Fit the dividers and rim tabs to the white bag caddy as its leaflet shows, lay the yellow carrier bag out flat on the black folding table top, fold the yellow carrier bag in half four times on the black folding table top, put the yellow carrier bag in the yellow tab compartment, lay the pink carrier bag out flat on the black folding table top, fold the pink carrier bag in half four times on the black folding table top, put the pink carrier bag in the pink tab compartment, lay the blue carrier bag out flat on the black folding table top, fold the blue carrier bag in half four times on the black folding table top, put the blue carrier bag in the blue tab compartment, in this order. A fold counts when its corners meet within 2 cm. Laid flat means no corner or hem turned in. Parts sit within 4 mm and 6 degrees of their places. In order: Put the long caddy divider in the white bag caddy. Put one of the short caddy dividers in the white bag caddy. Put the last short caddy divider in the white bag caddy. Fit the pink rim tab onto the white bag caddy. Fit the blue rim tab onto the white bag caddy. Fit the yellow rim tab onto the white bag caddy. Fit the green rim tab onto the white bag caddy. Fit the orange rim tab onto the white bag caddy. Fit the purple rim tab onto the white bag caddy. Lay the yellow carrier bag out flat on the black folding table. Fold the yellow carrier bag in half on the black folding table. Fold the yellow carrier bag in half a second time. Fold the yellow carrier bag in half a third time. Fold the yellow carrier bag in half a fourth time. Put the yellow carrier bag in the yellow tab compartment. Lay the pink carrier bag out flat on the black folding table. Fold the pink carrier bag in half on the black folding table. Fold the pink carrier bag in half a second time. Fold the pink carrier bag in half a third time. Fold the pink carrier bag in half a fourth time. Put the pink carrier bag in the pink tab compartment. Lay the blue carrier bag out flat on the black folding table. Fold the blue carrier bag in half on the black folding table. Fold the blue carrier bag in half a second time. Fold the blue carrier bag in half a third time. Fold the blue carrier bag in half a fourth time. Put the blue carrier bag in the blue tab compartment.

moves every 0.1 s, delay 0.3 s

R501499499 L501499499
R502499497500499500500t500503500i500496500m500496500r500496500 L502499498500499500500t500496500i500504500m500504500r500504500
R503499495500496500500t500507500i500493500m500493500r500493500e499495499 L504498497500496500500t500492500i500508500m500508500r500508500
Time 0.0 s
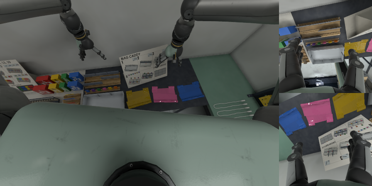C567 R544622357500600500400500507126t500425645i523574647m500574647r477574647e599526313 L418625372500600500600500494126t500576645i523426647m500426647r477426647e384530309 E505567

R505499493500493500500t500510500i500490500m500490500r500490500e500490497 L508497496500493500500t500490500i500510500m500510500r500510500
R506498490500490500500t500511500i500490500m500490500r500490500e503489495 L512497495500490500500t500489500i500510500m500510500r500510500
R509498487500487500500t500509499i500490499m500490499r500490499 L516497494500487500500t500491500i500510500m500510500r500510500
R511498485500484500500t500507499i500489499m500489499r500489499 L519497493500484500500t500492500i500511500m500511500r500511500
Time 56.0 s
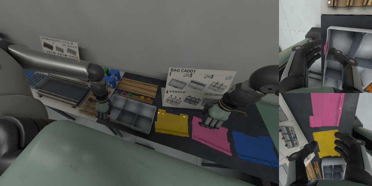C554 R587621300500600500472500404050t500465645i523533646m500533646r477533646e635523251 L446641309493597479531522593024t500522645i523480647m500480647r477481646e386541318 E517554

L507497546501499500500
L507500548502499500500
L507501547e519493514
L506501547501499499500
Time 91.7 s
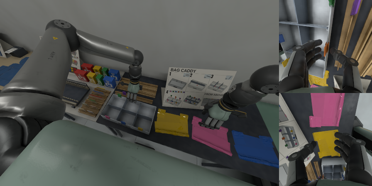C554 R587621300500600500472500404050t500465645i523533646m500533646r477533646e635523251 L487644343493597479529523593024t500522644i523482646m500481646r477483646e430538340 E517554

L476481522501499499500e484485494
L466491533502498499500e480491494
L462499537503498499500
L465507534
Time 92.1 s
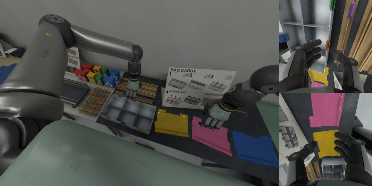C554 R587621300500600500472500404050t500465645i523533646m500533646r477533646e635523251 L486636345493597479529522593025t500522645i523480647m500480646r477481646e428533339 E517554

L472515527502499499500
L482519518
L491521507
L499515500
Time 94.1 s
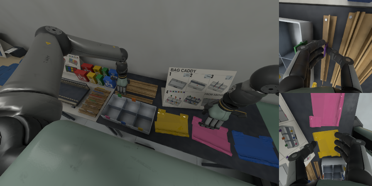C554 R587621300500600500472500404050t500465645i523533646m500533646r477533646e635523251 L466653365495598483527518595007t500512645i523491647m500487646r477490647e420542338 E517554

Lt500495497i500502499m500502499r500501499
Lt500492495i500503498m500504497r500503498
L500497499t500491496
L500488499i500503499m500505498
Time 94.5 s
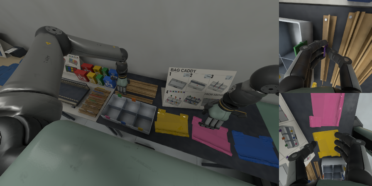C554 R587621300500600500472500404050t500465645i523533646m500533646r477533646e635523251 L466653365495598483527518595001t500509646i523495647m500490647r477494647e420542338 E517554

L500477499t500493497e499484498
L503466497m500507498
L510460494
L526471488
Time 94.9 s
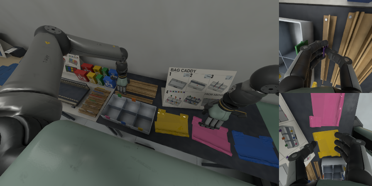C554 R587621299500600500472500404050t500465645i523533646m500533646r477533646e635523251 L466652365495598483527518595000t500507644i523498645m500489646r477495646e419540337 E517554

L541487482499501501500
L547497478
L550499478499501500500
L548500478499501500500
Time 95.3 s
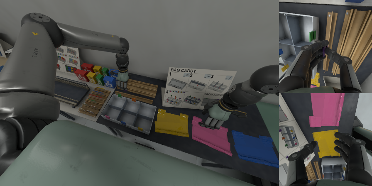C554 R587621300500600500472500404050t500465645i523533646m500533646r477533646e636523251 L472637363496599483527517595000t500506644i523500645m500489647r477495646e420532337 E517554

L548499477e540503504
L548499477500501500500e543500501
L545500477e541502499
L535501473499501500500e530506499
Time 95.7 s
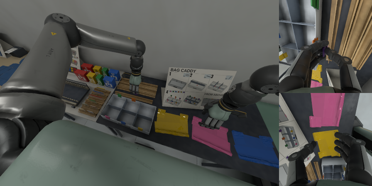C554 R587621300500600500472500404050t500465645i523533646m500533646r477533646e635523251 L493636353494598482528519594000t500506644i523500645m500489647r477495646e435534340 E517554

L522501469t500495498m500508497r500501500
L508504474
L498506481
L496505490
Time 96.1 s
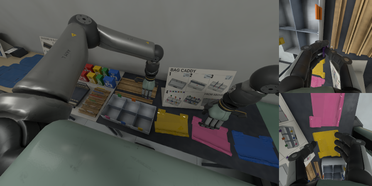C554 R587621300500600500472500404050t500465645i523533646m500533646r477533646e635523251 L513637343493598481530520593000t500506644i523500645m500489647r477495646e451535340 E517554

hold
hold
hold
L498499499503502499500
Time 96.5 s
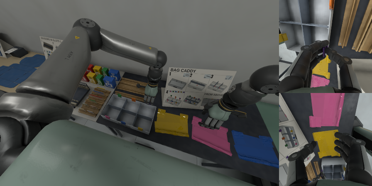C554 R587621300500600500472500404050t500465645i523533646m500533646r477533646e635523251 L515639335493598481530520593000t500507644i523500645m500489647r477495646e453537340 E517554

L498499500505503498500
L499499500505503498500
L499499499505503498500
hold
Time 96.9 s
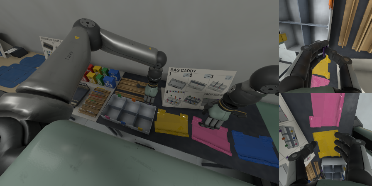C554 R587621300500600500472500404050t500465645i523533646m500533646r477533646e635523251 L515639335494598483531519593000t500507644i523500645m500489647r477495646e452537340 E517554

hold
hold
L499500500
hold
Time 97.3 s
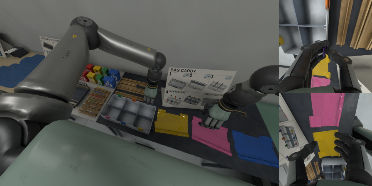C554 R587621300500600500472500404050t500465645i523533646m500533646r477533646e635523251 L515639335495599489535512593000t500507644i523500645m500489647r477495646e451536340 E517554

L498500500500500499500m500509497
hold
L499500499
L499502499
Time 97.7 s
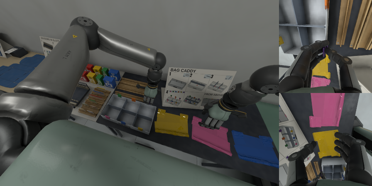C554 R587621300500600500472500404050t500465645i523533646m500533646r477533646e635523251 L515639335496599489535512593000t500507644i523500645m500489647r477495646e451536340 E517554

L499504499
L499505500
L499505500
L499499499
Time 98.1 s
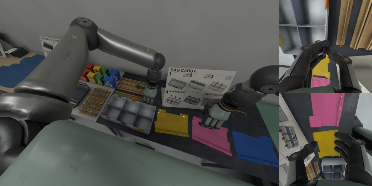C554 R587621300500600500472500404050t500465645i523533646m500533646r477533646e635523251 L515640335496599489535512593000t500507644i523500645m500490647r477495646e450536340 E517554

hold
Lm500510496
hold
hold
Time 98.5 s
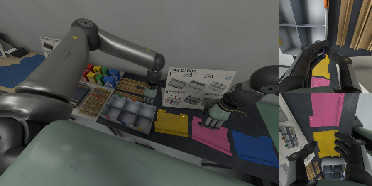C554 R587621300500600500472500404050t500465645i523533646m500533646r477533646e635523251 L515640335496599489535512593000t500506644i523500645m500489647r477495646e451537341 E517554

hold
L499493499
L499488500
L498494500
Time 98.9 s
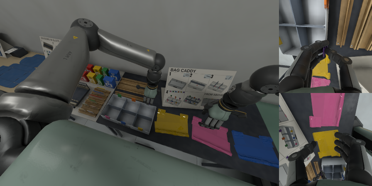C554 R587621300500600500472500404050t500465645i523533646m500533646r477533646e635523251 L515641335496599489535512593000t500507644i523500645m500489647r477495646e451537341 E517554

L498504500499500501500
L499505500
hold
hold
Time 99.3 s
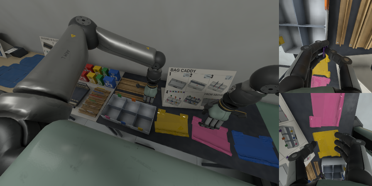C554 R587621300500600500472500404050t500465645i523533646m500533646r477533646e635523251 L515638335496599489535512593000t500507644i523500645m500489647r477495646e450535340 E517554

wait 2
L499498498500501500500
L499498497
hold
L499501499
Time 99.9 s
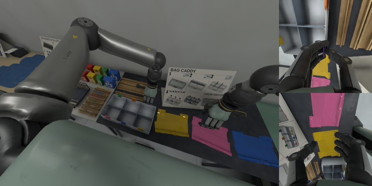C554 R587621300500600500472500404050t500465645i523533646m500533646r477533646e635523251 L515639336495599488535513593000t500507644i523500645m500489647r477495646e451536340 E517554

L498503499
L498504499
L499505500
L499505500
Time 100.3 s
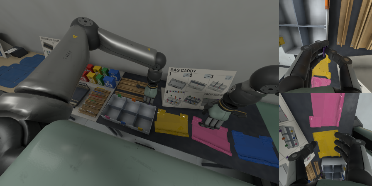C554 R587621300500600500472500404050t500465645i523533646m500533646r477533646e635523251 L515639335495599488536513593000t500507644i523500645m500489647r477495646e451536340 E517554

L499505499
L499505499
L499505499
L499505499
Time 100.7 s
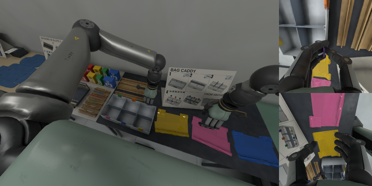C554 R587621300500600500472500404050t500465645i523533646m500533646r477533646e635523251 L515642335495599488536513593000t500507644i523500645m500489647r477496646e451538341 E517554

L499503500
hold
hold
Lt500496499m500509496
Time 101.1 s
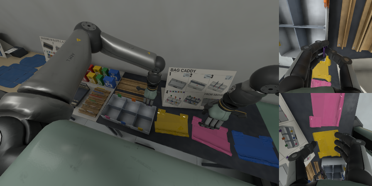C554 R587621300500600500472500404050t500465645i523533646m500533646r477533646e635523251 L515644335495599488536513593000t500507644i523500645m500490647r477496646e452539341 E517554

Lt500498499m500504498r500500501
Lt500500499m500500501r500499500
Lt500501500i500499500m500499500
hold
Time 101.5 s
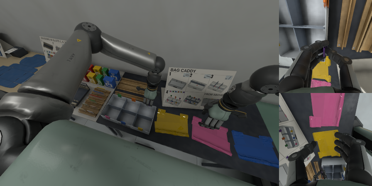C554 R587621300500600500472500404050t500465645i523533646m500533646r477533646e635523251 L515644335495599488536513593000t500507644i523500645m500490647r477496646e452540341 E517554

Lt500501500i500498500m500499499r500498500
Lt500502500i500497500m500499500r500498500
Lt500506500i500493501m500495500r500493500
L499499499t500510500i500487501m500492499r500489500
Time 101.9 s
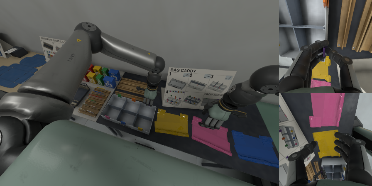C554 R587621300500600500472500404050t500465645i523533646m500533646r477533646e635523251 L515644335495599488536513593003t500508644i523499645m500488647r477495646e452539341 E517554

Lt500512500i500484501m500490499r500487500
Lt500512501i500485501m500490500r500488501
Li500489501m500494501
Lm500498500
